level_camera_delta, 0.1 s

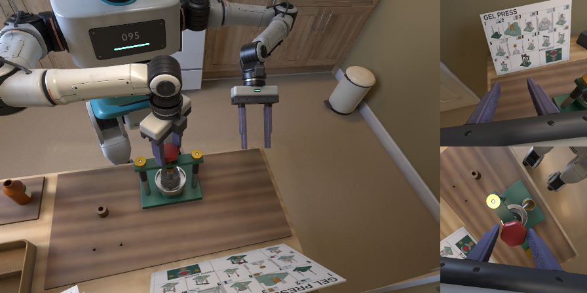R -67 600 400, -1 100 0, 51 1 86, 62. L 178 605 450, 11 62 -77, -99 0 -14, 59. Base. Camera 860, 10 81 58, 99 -12 0

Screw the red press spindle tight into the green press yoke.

R500500500500500500486 L500500500 B500500500
